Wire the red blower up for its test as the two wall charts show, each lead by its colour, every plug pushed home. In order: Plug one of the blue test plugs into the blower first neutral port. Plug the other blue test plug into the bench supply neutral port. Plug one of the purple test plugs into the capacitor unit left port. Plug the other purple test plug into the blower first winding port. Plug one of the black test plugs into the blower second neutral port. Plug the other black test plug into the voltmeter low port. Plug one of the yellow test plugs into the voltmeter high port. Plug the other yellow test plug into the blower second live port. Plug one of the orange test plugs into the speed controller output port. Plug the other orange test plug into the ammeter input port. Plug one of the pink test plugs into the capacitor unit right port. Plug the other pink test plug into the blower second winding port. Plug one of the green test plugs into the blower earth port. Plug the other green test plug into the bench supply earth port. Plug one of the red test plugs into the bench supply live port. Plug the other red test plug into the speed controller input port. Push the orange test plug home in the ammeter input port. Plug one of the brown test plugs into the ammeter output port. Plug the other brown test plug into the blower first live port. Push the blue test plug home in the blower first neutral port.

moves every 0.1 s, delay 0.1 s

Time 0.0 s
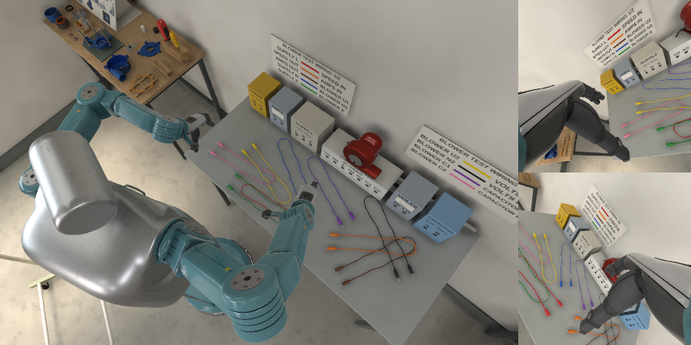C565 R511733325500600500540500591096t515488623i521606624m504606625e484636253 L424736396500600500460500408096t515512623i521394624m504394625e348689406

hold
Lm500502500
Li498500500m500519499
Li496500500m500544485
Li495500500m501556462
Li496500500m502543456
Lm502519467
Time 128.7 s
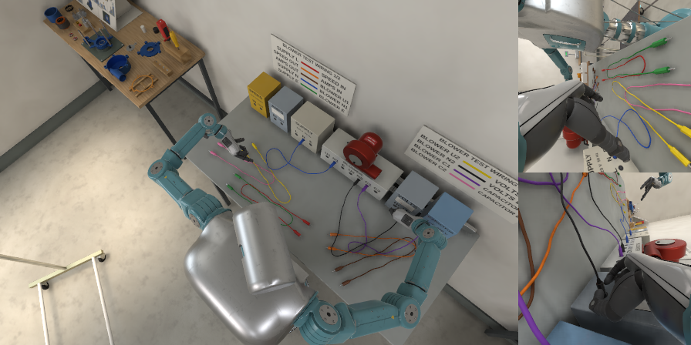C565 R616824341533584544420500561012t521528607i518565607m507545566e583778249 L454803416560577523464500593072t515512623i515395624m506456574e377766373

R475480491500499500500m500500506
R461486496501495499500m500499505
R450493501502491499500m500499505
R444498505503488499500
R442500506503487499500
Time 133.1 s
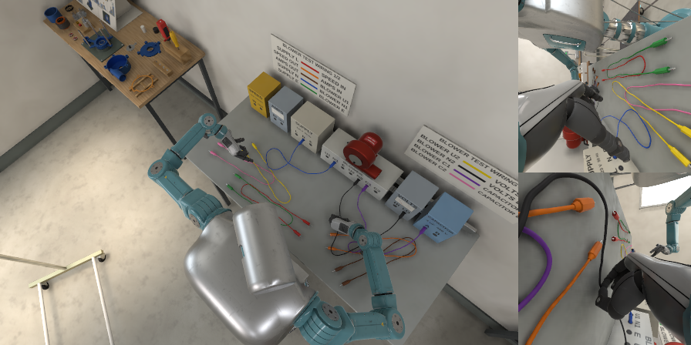C565 R553835345516576562403501525000t518539607i519552609m506543574e574791242 L454803416560577523464500593072t515512623i515395624m506456574e377766373

R481473533500513500500t502514491i503487491m500500497
R478477542500515500500t502515491i503487491m500500497
R476484547500514500500i503487490m500500497
R478496548501510500500t503517489i504485489m500500497
R481508546501505500500t503518488i504484488m500500497
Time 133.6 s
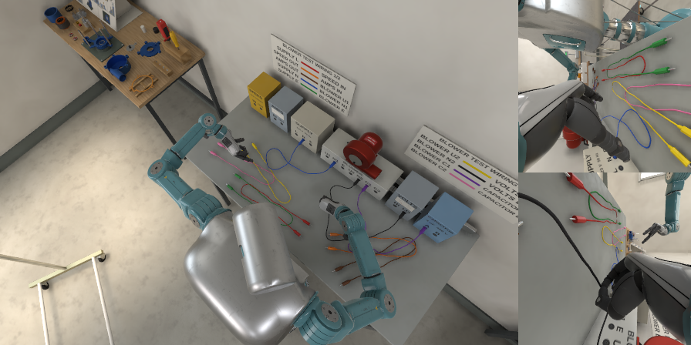C565 R542824364530577557411501545000t517540607i519551608m506543569e566795262 L454803416560577523464500593072t515512623i515395624m506456574e377766373

R485518540i504483487m500500497
R488523533t503518487m500500497
R492522525m500500497
R494519518500500500500m500500497
R496514511m500501498
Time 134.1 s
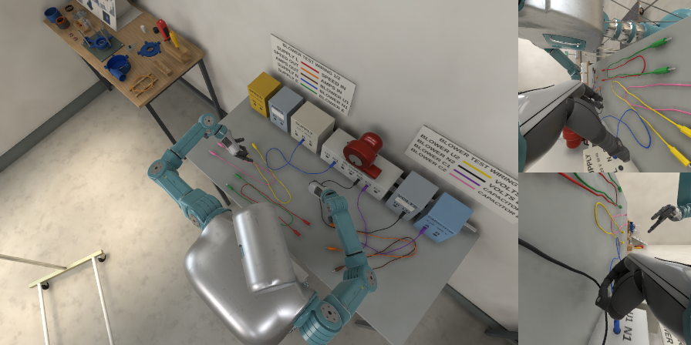C565 R536832381531576557412500548000t517540607i519551608m507544565e558796275 L454803416560577523464500593072t515512623i515395624m506456574e377766373

R498507505
Rm500501499
hold
hold
hold
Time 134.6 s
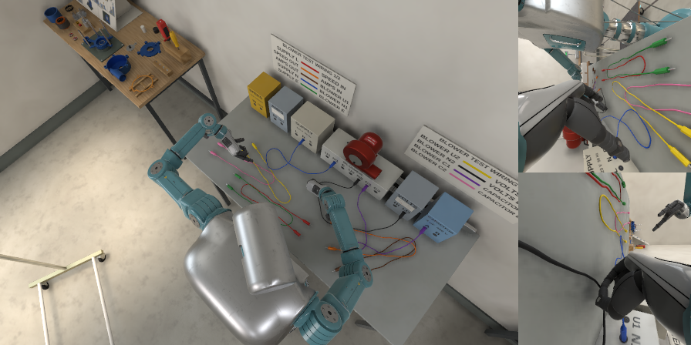C565 R534836384531576557412500548000t517540607i519551608m507545563e555796278 L454803416560577523464500593072t515512623i515395624m506456574e377766373

R500500499t503517488i504484488 L495503507500492500500t500496501i500509502
R499500498t502509493i502493493m500500502 L490505514500484500500t500491501i500514501
Rt500496498i499507498m500497506 L487507517500479500500t500489501i500516497
Rt500488500i498515500m500500507 L487507518500476500500t500488500i500512493
Rt500486502i498516501m500500506 L487507517500474500500t500489495i500511485
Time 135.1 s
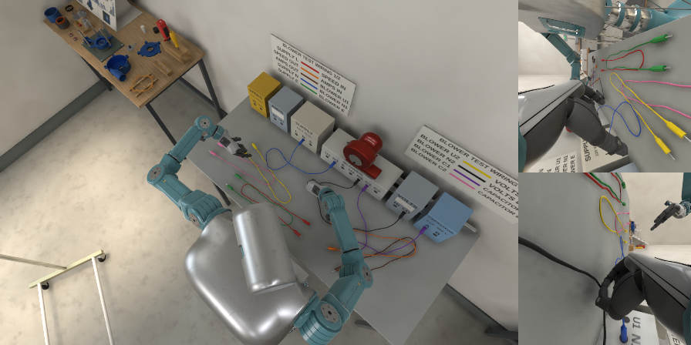C565 R534836384531576557412500548000t517540606i519552607m507544565e556796278 L450805421555576534447500585057t515504624i516409625m506456574e375770369

R499499500t500489502i499511501m500500503 L488506516500473500500t500488489i501511486
R497493495t500496500i500504500m500500505 L489505515501473500500t500488483i501510489e490507480
R495486489t500500499 L490505514501473500500t500490486i501510496
R497481480 L490505513500474500500t501489492
R503479471i500499500 L490505513500474500500t501489497
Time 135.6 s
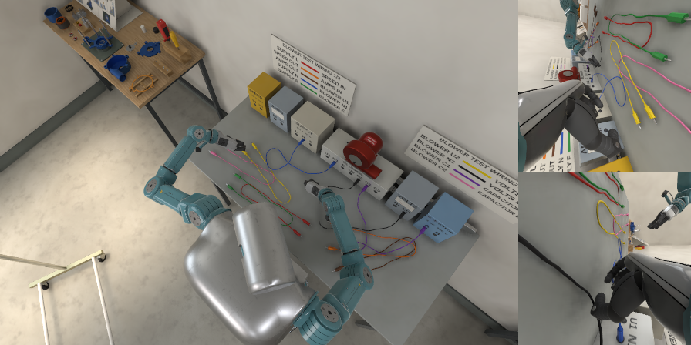C565 R533832381531576557412500548013t517527607i518567608m507544574e558797274 L442808431530576557411500546027t516484608i517428608m506456574e371776357

R514481461 L490506513500473501500t501495499i501504500
R524485454500499500500 L491506513500473501500
R530489451500498500500 L491505513500474500500t500501500i500503500
R532490450500497500500 L490505513500474500500t500499500
R533491450 L490505514500474500500t500497500
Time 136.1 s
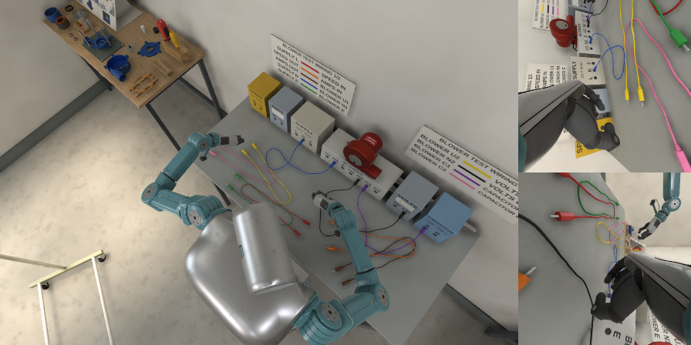C565 R542824361531576557412500547013t517527606i518566608m507544574e568795257 L437811437503577564400499505018t517477606i518433608m506456574e369777353

R534490449499498501500 L489505514500473500500t500496500
R534490449499497501500 L488505516501473500500t500499499i500502499
R534491450500497500500 L487506518501473500500t501497499i501504499m500500498
R534491450500497500500 L486507519500475500500t501500500i500501500m500500501
R534490450 L487507518500478500500t500498500i500502500m500500499
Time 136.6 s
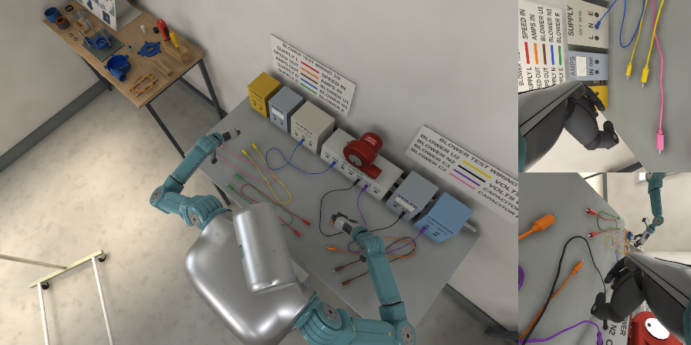C565 R560819335528576559409500542013t517527606i518566608m507544574e579783229 L429814445473577558409500458013t517474606i518435607m506456574e375785353

R533490450500497501500 L491505512500486500500i500498501m500500501
R533490450500497500500 Lt500499500i500498500
R534490449500497500500 Lm500500501
R534490449
R534491450499498500500
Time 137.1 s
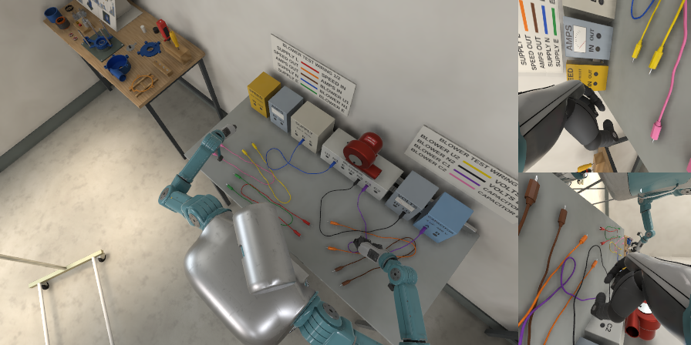C565 R579813307524576560407500537013t517527606i518566608m507544574e579759201 L425816450462577551420500440012t517472606i518434607m506456574e380790356

R533491450499497500500
R533490451500497500500
R532490452
R529491455500498500500
R526492460
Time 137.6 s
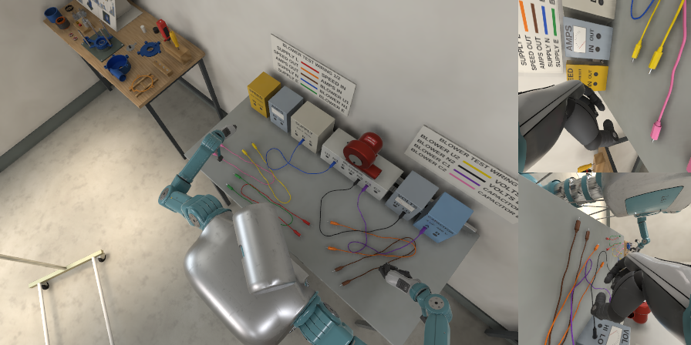C565 R596808284522577560406500534013t517527606i518566608m507544574e576742194 L425816449462577551420500440012t518472606i518434607m506456574e380790356

R522493467500499500500
R516495474
R509497486
R503500495
hold
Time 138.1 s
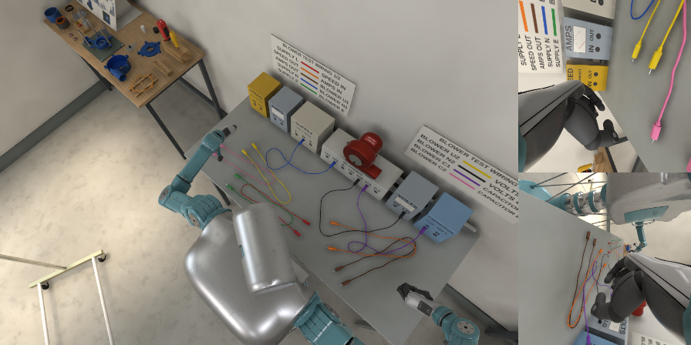C565 R606805269521576561405500532013t517527606i518566608m507544574e574734192 L425816449462577551420500440012t518472606i518434607m506456574e380790356

hold
R500500500
B500496500
B501484500
B502468500
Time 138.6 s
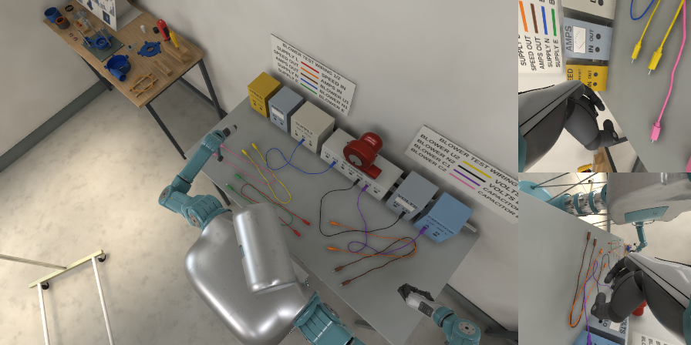C565 R607804268521577561405500532013t517527606i518566608m507544574e574734192 L425816449462577551420500440012t518472606i518434607m506456574e381790355

B502456500
B502452500
R500500500 B502455500
B502466500
B501483500
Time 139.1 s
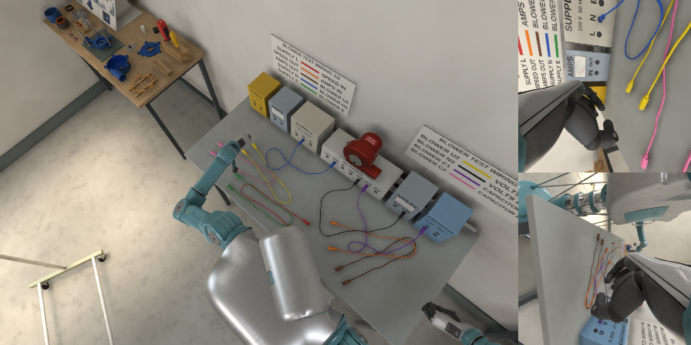C565 R625805252521577561405500533013t517527606i518566608m507544574e591734177 L444816433462577552420500440012t518472606i518434607m506456574e397790341

L499501502500500500500
hold
hold
hold
hold
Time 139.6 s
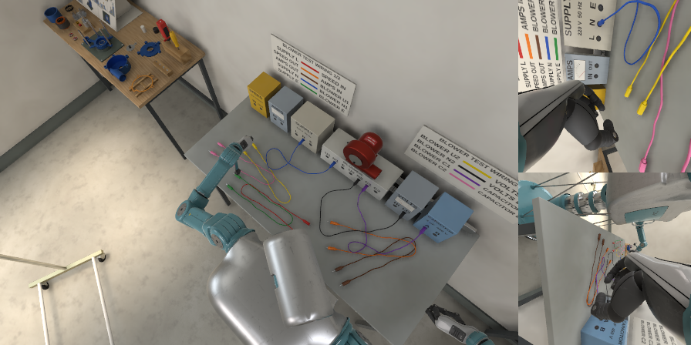C565 R626805251521577561405500532013t517527606i518566608m507544574e594735175 L445816432462577552420500440012t518472606i518433607m506456574e401790338

hold
L499502501
L500510500
L501520500
L500524501
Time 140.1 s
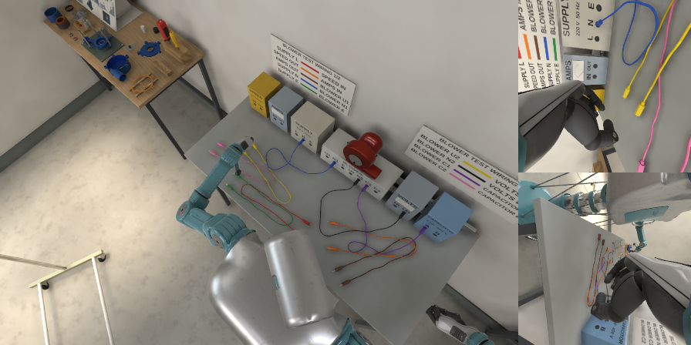C565 R626805251521577561405500533013t517527606i518566608m507544574e594735175 L445818432462577551420500440012t518472606i518433607m506456574e401790338

L499523500
L499519500
L500514500
L500508500
hold
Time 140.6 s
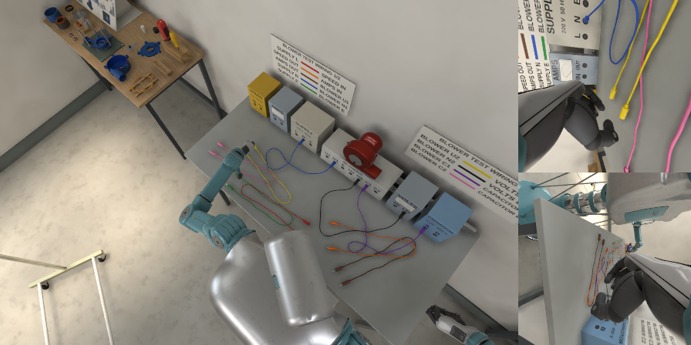C565 R626805251521577561405500533013t517527606i518566608m507544574e594735175 L445828432462577552420500440012t518472606i518433607m506456574e403794335

hold
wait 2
L502508501
L503517501
L503521501
L501520501
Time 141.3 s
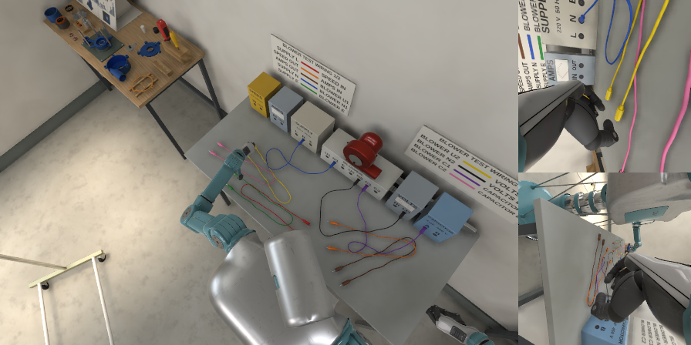C565 R626805251521577561405500533013t517527606i518566608m507544574e594735175 L446832432462577552420500440012t518472606i518433607m506456574e404795335

L500517500
L500512500
hold
L501502500
hold
